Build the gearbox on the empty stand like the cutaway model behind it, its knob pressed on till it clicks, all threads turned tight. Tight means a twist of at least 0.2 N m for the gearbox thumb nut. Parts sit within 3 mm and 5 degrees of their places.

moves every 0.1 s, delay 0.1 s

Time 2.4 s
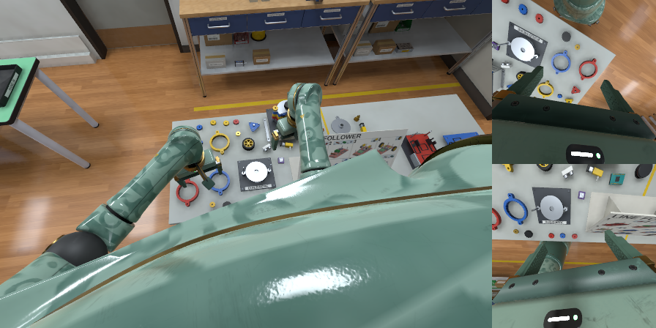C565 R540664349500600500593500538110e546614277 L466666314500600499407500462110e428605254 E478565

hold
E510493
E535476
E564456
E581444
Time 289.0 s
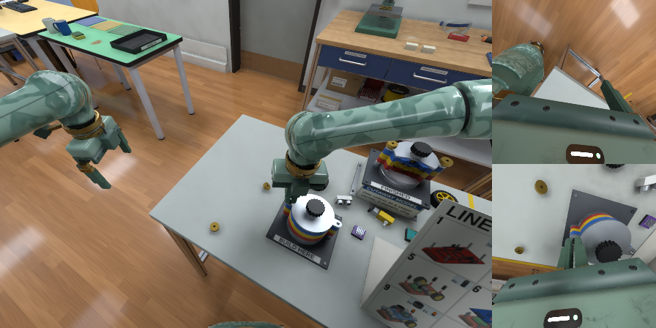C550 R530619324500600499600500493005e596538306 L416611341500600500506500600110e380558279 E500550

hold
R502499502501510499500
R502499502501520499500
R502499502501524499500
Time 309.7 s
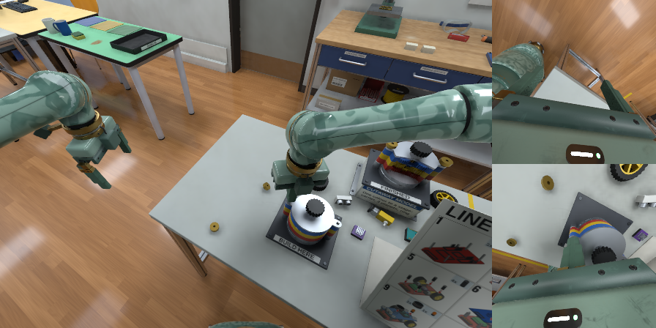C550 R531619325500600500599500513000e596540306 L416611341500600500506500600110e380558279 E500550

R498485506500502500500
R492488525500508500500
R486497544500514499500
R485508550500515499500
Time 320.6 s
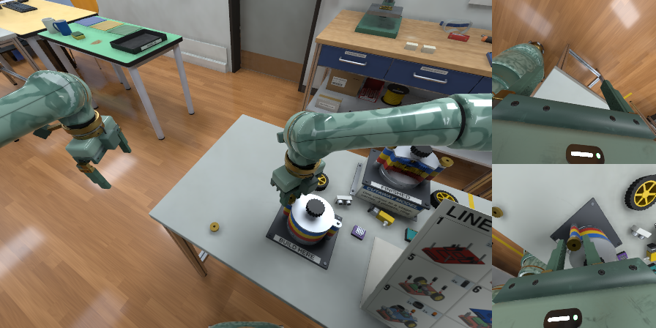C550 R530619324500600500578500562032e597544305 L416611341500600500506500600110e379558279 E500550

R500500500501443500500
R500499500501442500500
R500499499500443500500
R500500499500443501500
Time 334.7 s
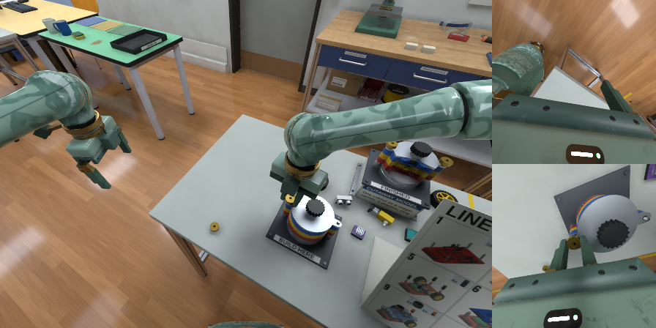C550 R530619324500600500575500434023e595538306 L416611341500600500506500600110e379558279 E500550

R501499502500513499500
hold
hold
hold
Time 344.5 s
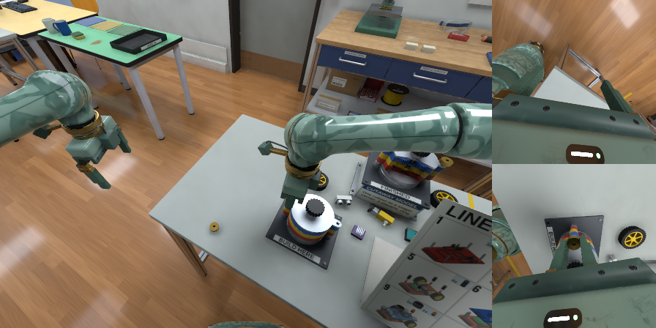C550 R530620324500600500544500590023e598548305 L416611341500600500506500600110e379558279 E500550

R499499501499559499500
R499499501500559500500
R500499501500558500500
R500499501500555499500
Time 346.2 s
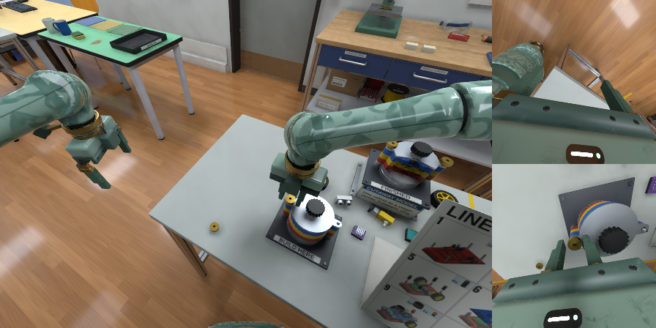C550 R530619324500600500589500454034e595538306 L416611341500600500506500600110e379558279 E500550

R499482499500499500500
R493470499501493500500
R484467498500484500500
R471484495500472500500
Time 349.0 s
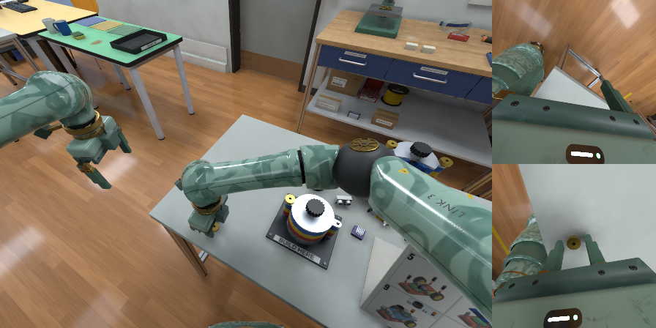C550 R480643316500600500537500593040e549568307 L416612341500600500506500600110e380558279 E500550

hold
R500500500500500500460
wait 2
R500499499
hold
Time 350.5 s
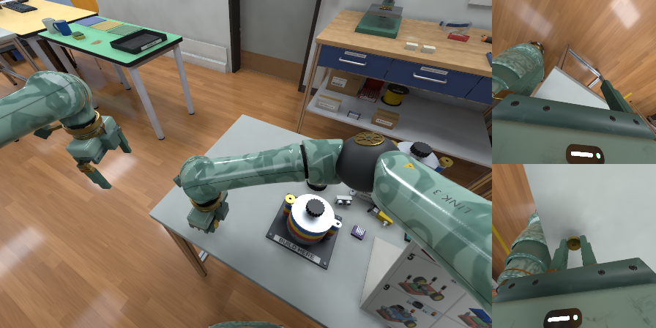C550 R480637316500600500536500593023e550565308 L416612341500600500506500600110e380558279 E500550

R521443498500488500500
R539450496499478499500
R555465495499469499500
R564480493499463500500e564496496
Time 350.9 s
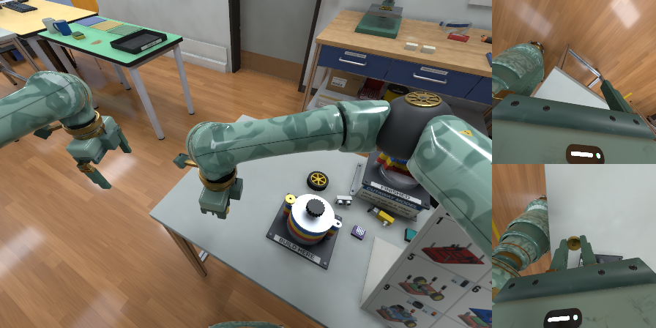C550 R491615315500600501515499599023e561551312 L416612341500600500506500600110e380558279 E500550

R568487493499460500500e568503489
R569489493500459499500e568504482
R569489493500459499500
R568489492499460499500
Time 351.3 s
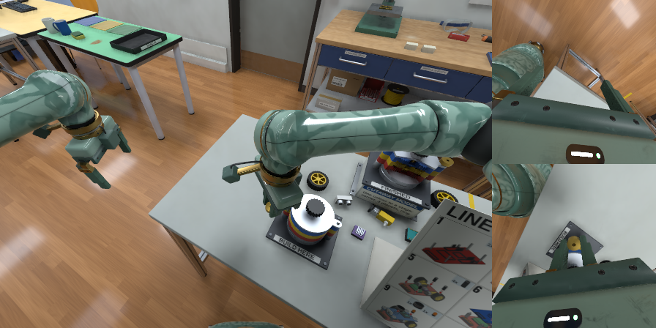C550 R519609312499600501458499591023e589550308 L416611341500600500506500600110e379558279 E500550

R569489492499460499500
R567492493500461500500
R558505494500466500500
R545519495500473499500
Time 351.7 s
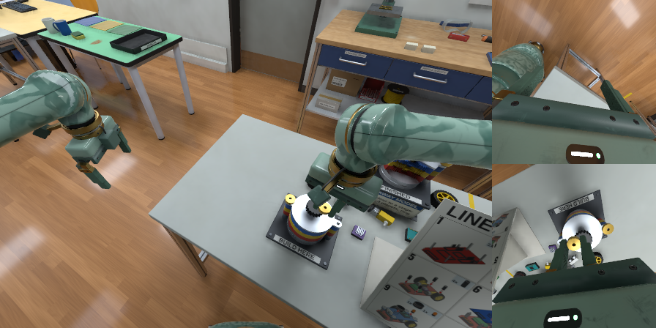C550 R547605310499600500416499554023e615551292 L416611341500600500506500600110e379558279 E500550

R526526497500484499500
R510524498
R502514500
hold
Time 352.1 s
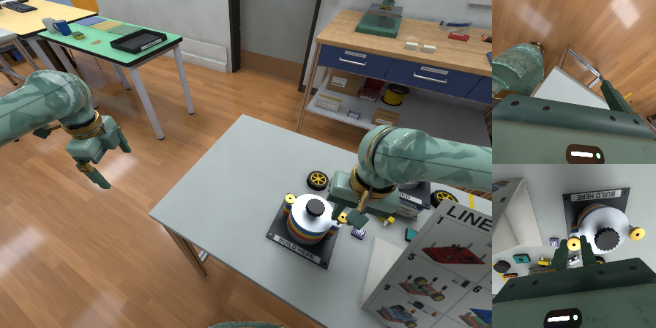C550 R557615309500600500407500537023e624556281 L416611341500600500506500600110e379558279 E500550

hold
R500499499
R500500499
R501502500
R502503500
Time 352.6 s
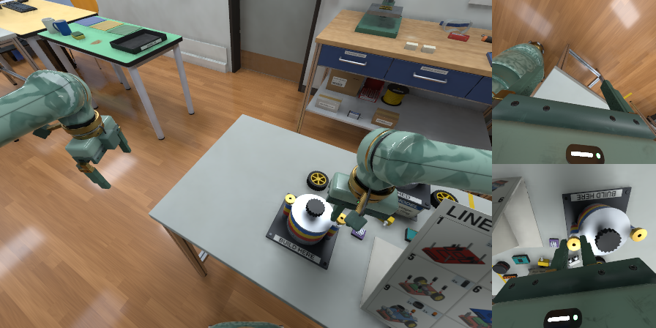C550 R557616309500600500407500537023e624557281 L416611341500600500506500600110e379558279 E500550

R501504500
R500504499
R500505499
R500505500
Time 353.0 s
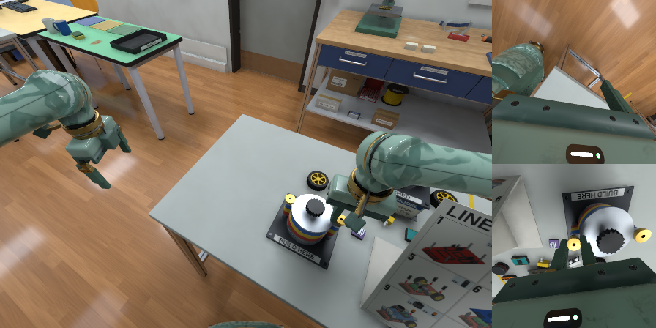C550 R557618309500600500407500537023e624558280 L416611341500600500506500600110e379558279 E500550

R500505500
R501505500
R501506500
R501507500
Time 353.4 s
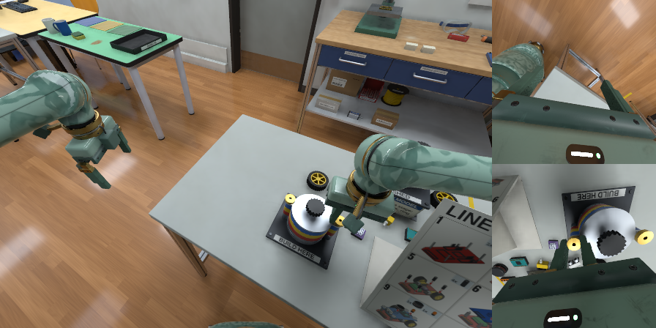C550 R558619309500600500407500537023e624559281 L416611341500600500506500600110e380558279 E500550

R501500500
hold
hold
hold
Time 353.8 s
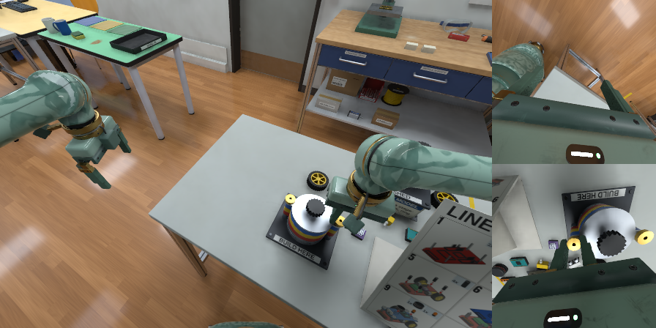C550 R557619309500600500407500537023e624559280 L416611341500600500506500600110e379558279 E500550

hold
hold
R501500500500521500506
R501500500500542500500
R501500500500551499500
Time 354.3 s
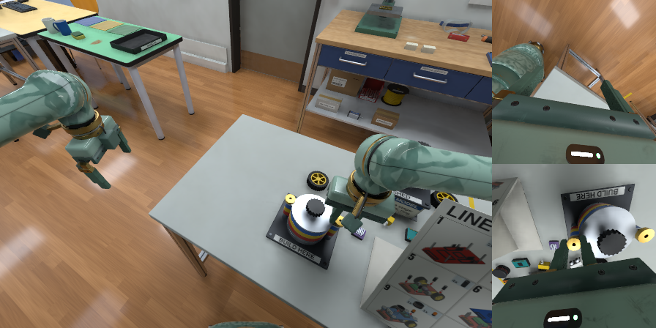C550 R557619309500600500412500547023e624558280 L416611341500600500506500600110e379558279 E500550

R501500500500552499500
R501500500500552499500
R501500500500548499500
R501500500500530500500
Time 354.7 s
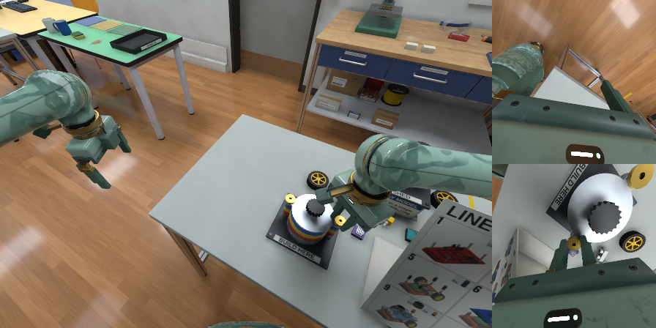C550 R557619309500600500468500595023e624557281 L416611341500600500506500600110e380558279 E500550

R501500500499508500510
R501500500500480500509
R501500500500459500500
R500499499500449500500
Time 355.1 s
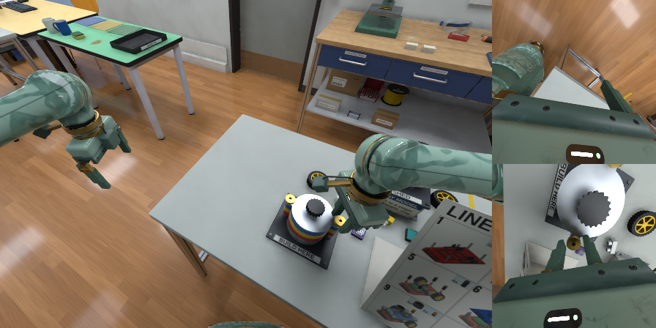C550 R558619309500600500481500598032e624556281 L416611341500600500506500600110e379558279 E500550

R499499499500446500500
R499500500500447500500
R500500499500447501500
R501500499500447501500
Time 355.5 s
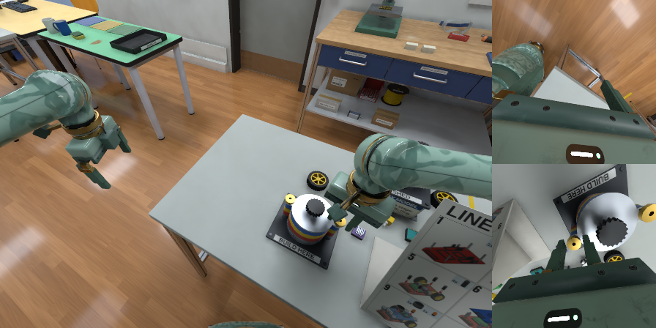C550 R557619309500600500418501557032e624558281 L416611341500600500506500600110e379558279 E500550

R501499499501447501500
R500499500501447500500
R500500500500447500500
R499500500500447500500
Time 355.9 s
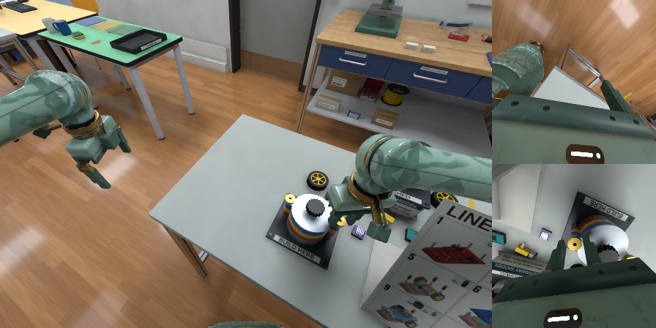C550 R558619309500600500400500492032e624560280 L416611341500600500506500600110e379558279 E500550

R500500500500450501500
R500499500500468501500
R500500499500492500488
R500500499500520500500
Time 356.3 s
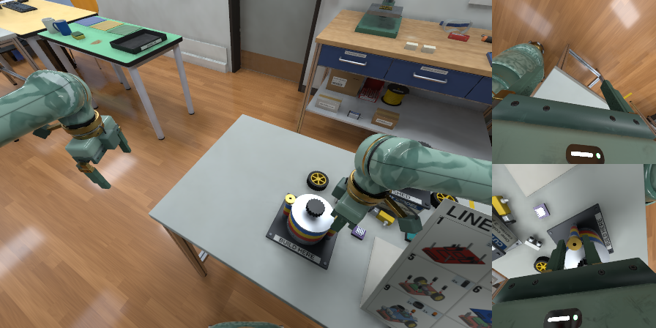C550 R558619309500600500433500426032e624562279 L416611341500600500506500600110e379558279 E500550

R500500500500542500500
R501500500500552499500
R501500500500554499500
R501500500500554499496
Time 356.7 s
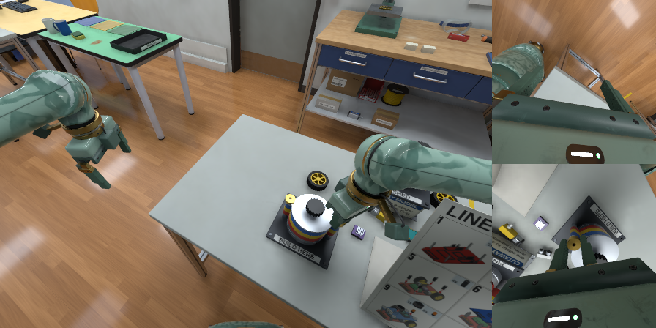C550 R557619309500600500406500466024e624561280 L416611341500600500506500600110e379558279 E500550

R501499500500553499500
R501499500500554499500
R501499500500554499500
R501499500500554499500
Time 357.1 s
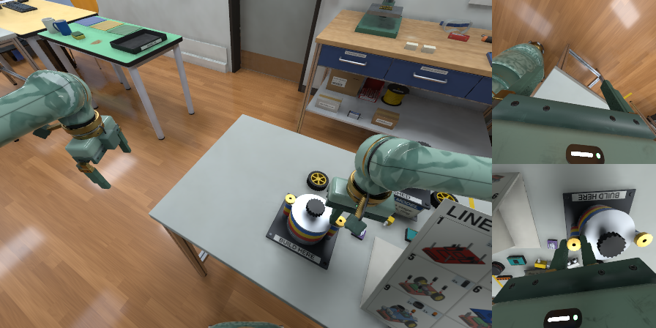C550 R557619309500600500410500543023e624559280 L416611341500600500506500600110e379558279 E500550

R501499500500554499500
R501499500499553499500
R501499500499549499500
R501500500500532499500
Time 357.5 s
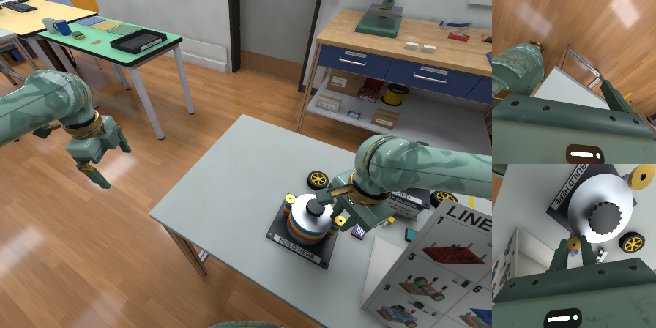C550 R557619309500600500466500594023e624557281 L416611341500600500506500600110e379558279 E500550

R501500500500509500510
R501500500500480500509
R501500500500458500500
R500499499500448500500
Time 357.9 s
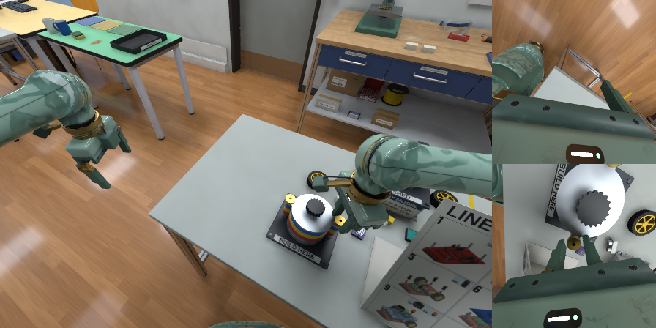C550 R558619309500600500482500598032e624556281 L416611341500600500506500600110e379558279 E500550

R499499499500446500500
R500499500501446500500
R500500500500447501500
R500500499500447501500
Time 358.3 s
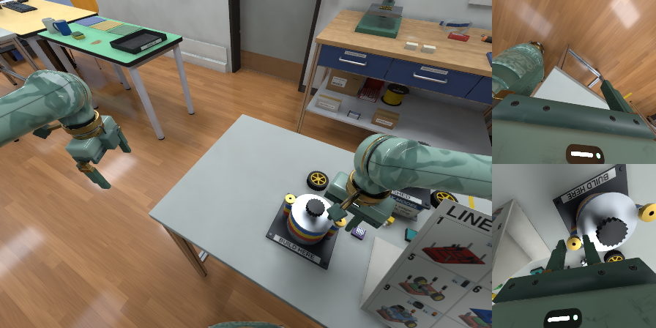C550 R558619309500600500418500558032e624558280 L416611341500600500506500600110e379558279 E500550

R500500499500447500500
R500500499501446500500
R500500500500446501500
R500499500500446501500
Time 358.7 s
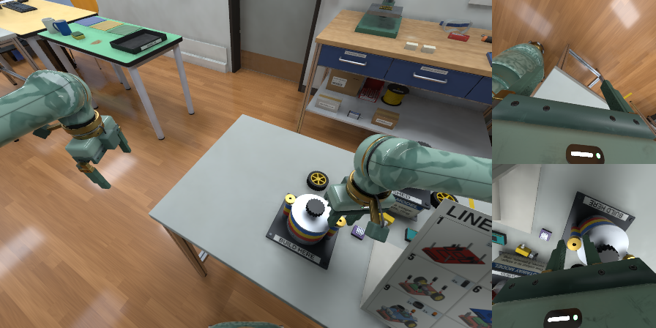C550 R558619309500600500401500483032e624560280 L416611341500600500506500600110e379558279 E500550

R500499500500451500500
R500500499501469500500
R500500499500492500487
R500500500500520500500
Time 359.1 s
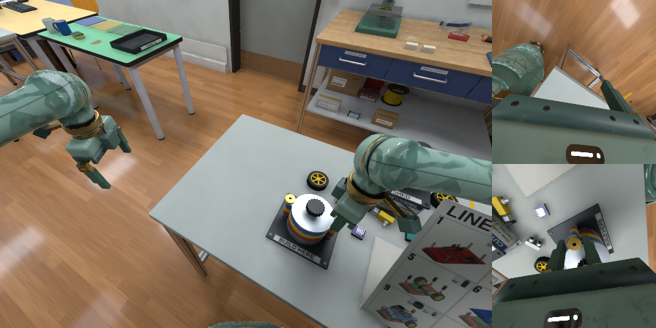C550 R558619309500600500432500426032e624562279 L416611341500600500506500600110e379558279 E500550

R500499500500541500500
R500499500500552500500
R500499500500554500500
R501499500500554499500
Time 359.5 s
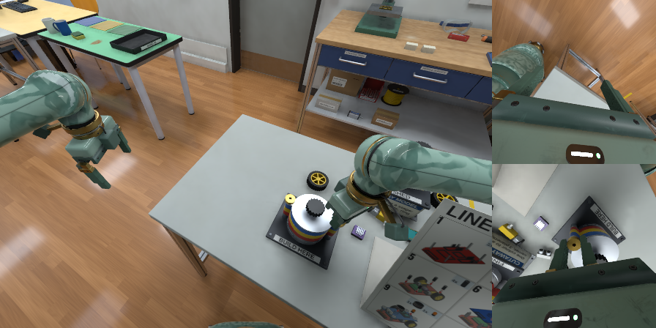C550 R557619309500600500406500466023e624561280 L416611341500600500506500600110e379558279 E500550

R501499500500554499500
R501499500500553499500
R501499500500553499500
R501499500500553499500
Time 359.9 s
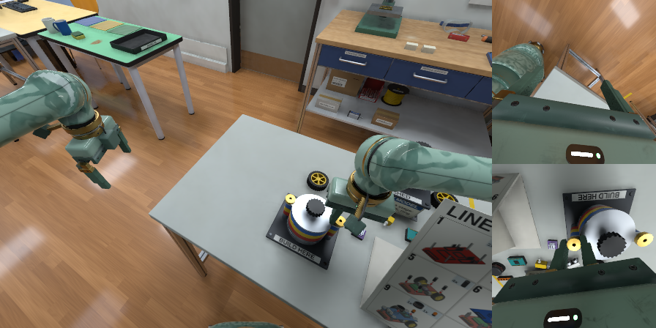C550 R557619309500600500410500543023e624559280 L416611341500600500506500600110e379558279 E500550

R501499500500554499500
R501499500500554499500
R501499500499550499500
R501499500499531500500
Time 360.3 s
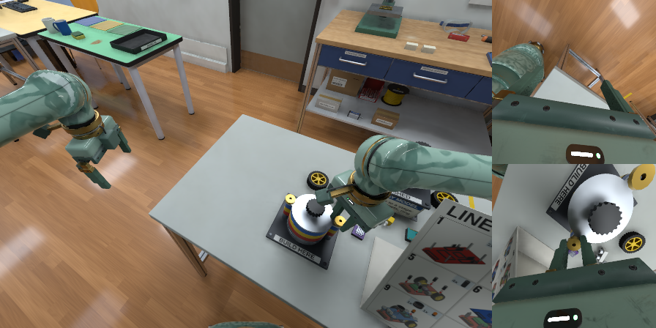C550 R557619309500600500467500594023e624557281 L416611341500600500506500600110e380558279 E500550

R501499500500512500500
hold
hold
hold
R501499500500496500510
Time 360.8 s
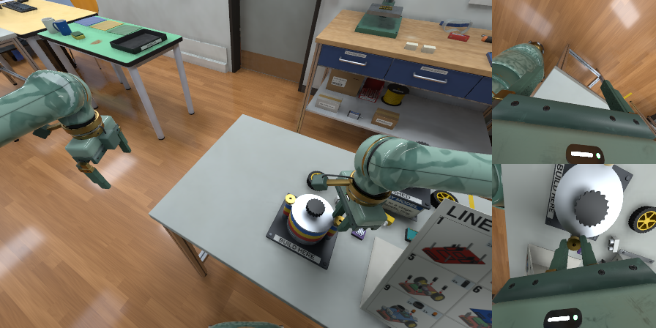C550 R557619309500600500494500600023e624556281 L416611341500600500506500600110e380558279 E500550

R501499500500478500509
R501500499500458500500
R500500499500448500500
R500500499501446500500
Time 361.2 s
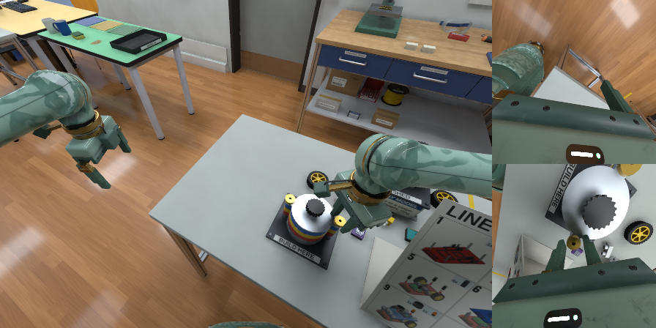C550 R558619309500600500465500594032e624557281 L416611341500600500506500600110e379558279 E500550

R500499500501447500500
R500500500500447500500
R500500500500447501500
R500500499500447501500
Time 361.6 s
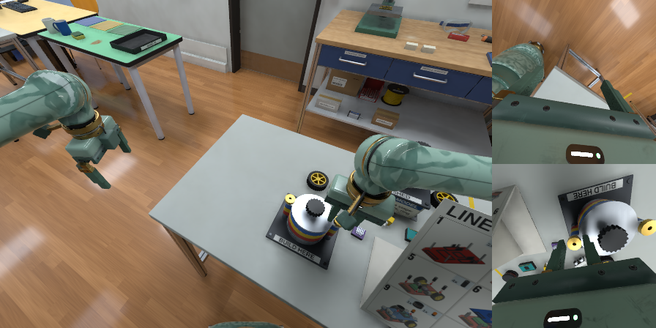C550 R558619309500600500409500541032e624559280 L416611341500600500506500600110e379558279 E500550

R500499499500447500500
R500499500500446500500
R500500500500446501500
R500500499500450501500
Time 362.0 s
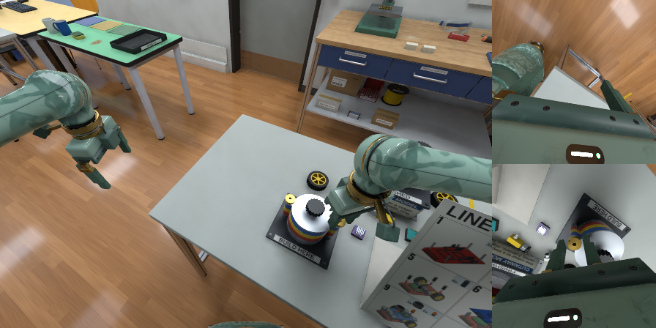C550 R558619309501600500407500464032e624561280 L416611341500600500506500600110e379558279 E500550

R500500499501468500500
R500500500501493500487
R500499500500520500500
R500499500500542500500
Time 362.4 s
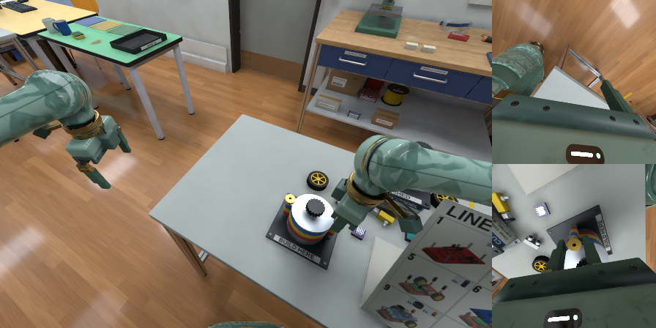C550 R558619309500600500432500426030e624562279 L416611341500600500506500600110e379558279 E500550

R501499500500552500500
R501499500500553500500
R501499500500554499500
R501499500500553499500
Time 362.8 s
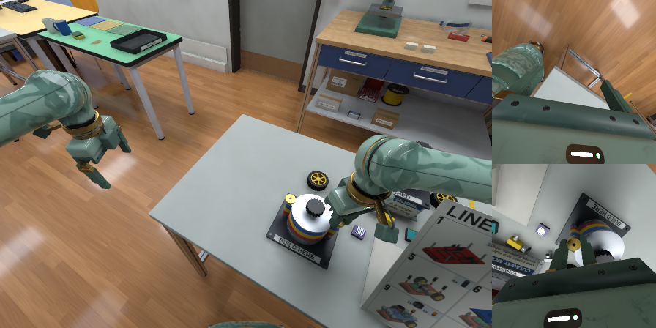C550 R558619309500600500401500486023e624560279 L416611341500600500506500600110e380558279 E500550

R501499500500554499500
R501499500499553499500
R501499500499553499500
R501499500500553499500
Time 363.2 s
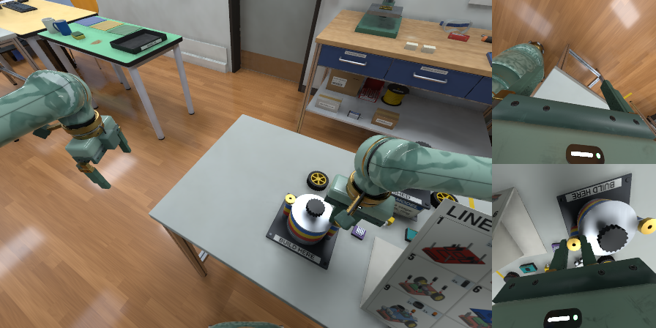C550 R557619309500600500420500560024e624558280 L416611341500600500506500600110e380558279 E500550

R501499500500553499500
R501499500500550499500
R501499500500531500500
R501499500500508500510
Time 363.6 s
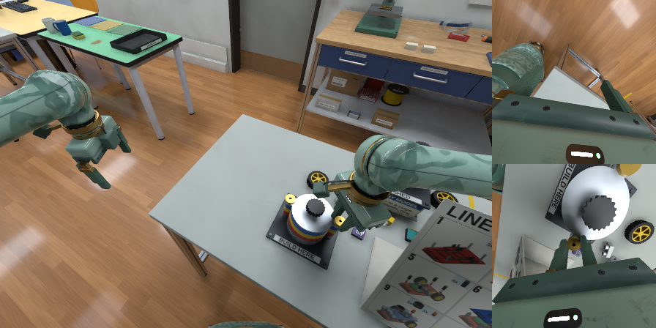C550 R557619309500600500484500599023e624556281 L416611341500600500506500600110e380558279 E500550

R501499500500480500509
R500499499500458500500
R500500499500449500500
R500500499500447500500
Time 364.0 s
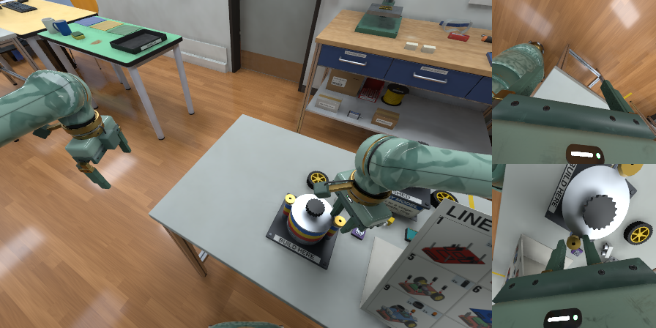C550 R558619309500600500473500596032e624557281 L416611341500600500506500600110e379558279 E500550

R500500500500447500500
R500500500500447501500
R500499500501447501500
R500499499501447500500
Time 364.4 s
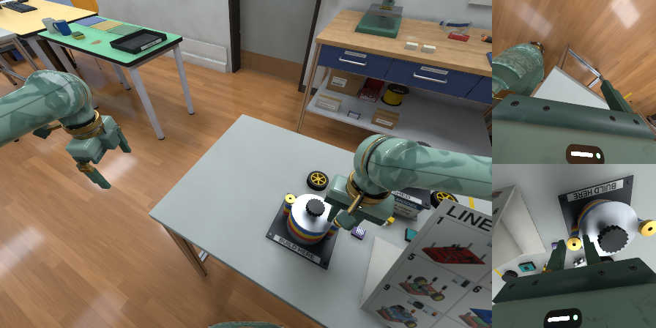C550 R558619309500600499409500541032e624559280 L416611341500600500506500600110e379558279 E500550

R500500499500447500500
R500500500500446500500
R500500500500446501500
R500500499500450501500
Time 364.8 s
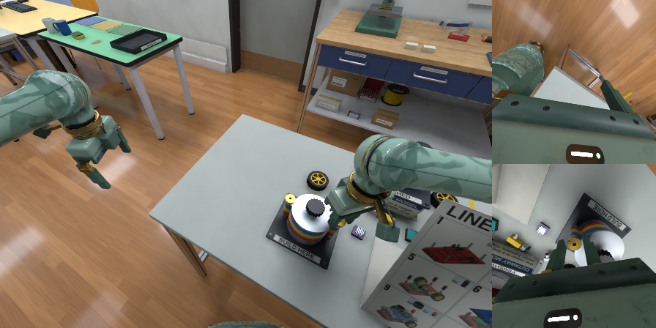C550 R558619309501600500407500464032e624561280 L416611341500600500506500600110e379558279 E500550

R500499499500469500500
R500499500500492500487
R500500500500520500500
R501500500500542500500
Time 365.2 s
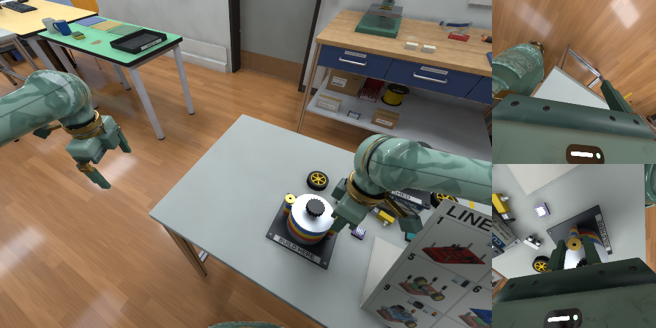C550 R557619309500600500432500426024e624562279 L416611341500600500506500600110e379558279 E500550

R501500500500552499500
R501500500500554499500
R501500500500554499500
R501500500500553499500
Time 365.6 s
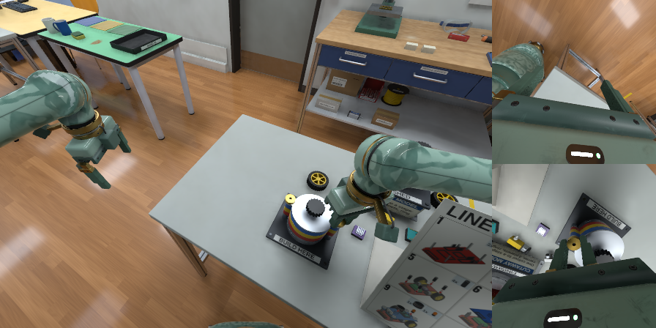C550 R557619309500600500401500485023e624560280 L416611341500600500506500600110e379558279 E500550

R501500500500553499500
R501500500500554499500
R501500500500554499500
R501500500500553499500
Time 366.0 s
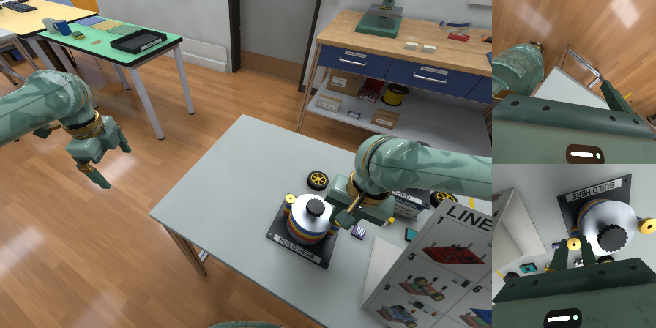C550 R557619309500600500420500560023e624558280 L416611341500600500506500600110e380558279 E500550

R501500500499553499500
R501500500499550499500
R501500500500532500500
R501500500500509500510
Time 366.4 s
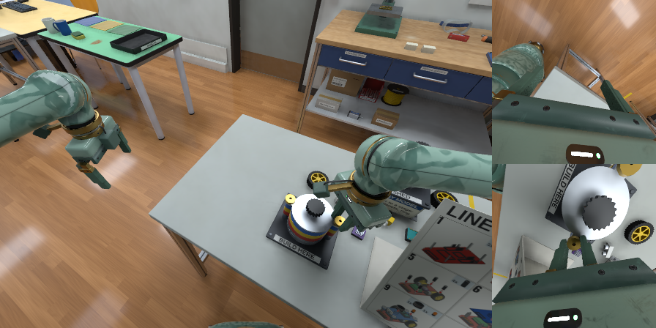C550 R558619309500600500483500599023e624556281 L416611341500600500506500600110e380558279 E500550

R501500500500480500509
R501500500500458500500
R500500499500448500500
R499500499500446500500
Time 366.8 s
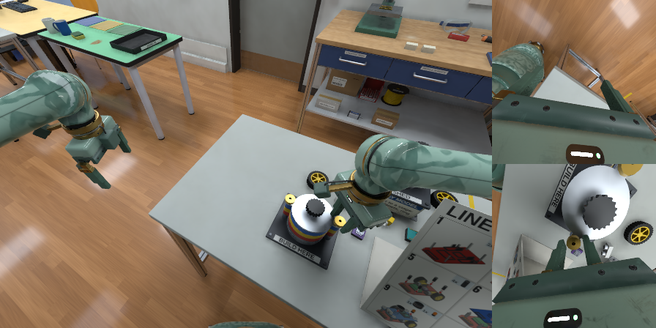C550 R558619309500600500464500593032e624557281 L416611341500600500506500600110e379558279 E500550

R499499500501446500500
R500500500500446501500
R500500499500447501500
R501500499500447500500
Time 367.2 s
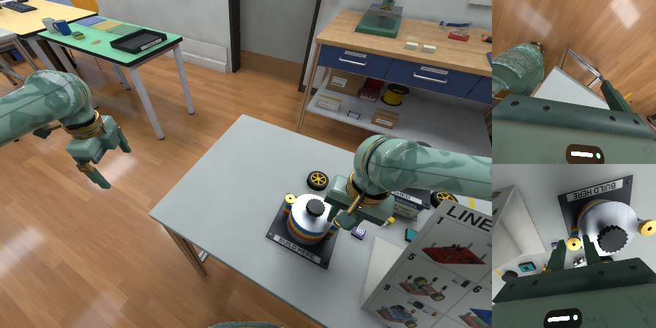C550 R557619309500600500409500541032e624559280 L416611341500600500506500600110e379558279 E500550

R500499500501447500500
R500499500501446501500
R500500499500446501500
R500500499500450500500
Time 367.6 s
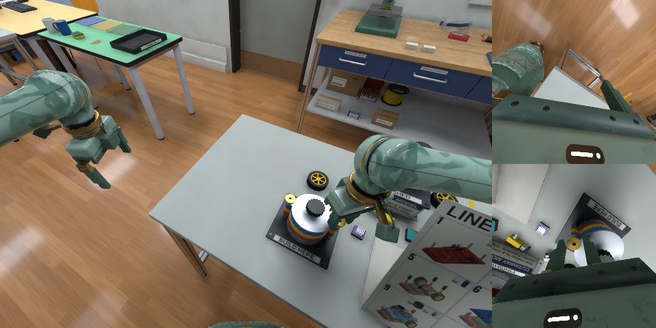C550 R558619309500600500407500464032e624561279 L416611341500600500506500600110e379558279 E500550

R500499500500469500500
R500499500500488500500
hold
hold
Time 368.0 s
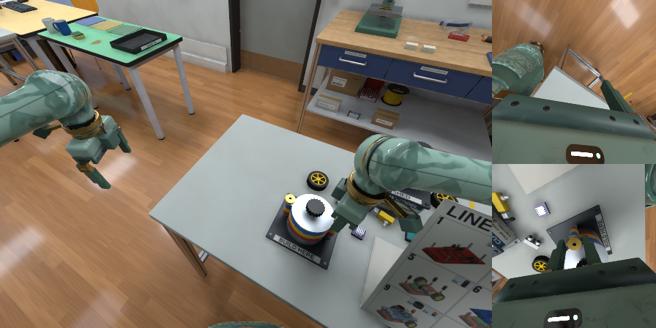C550 R558619309500600500434500425032e624562279 L416611341500600500506500600110e379558279 E500550

R500500499500523500487
R500500499500544500500
R500500500500553500500
R500500500500553499500
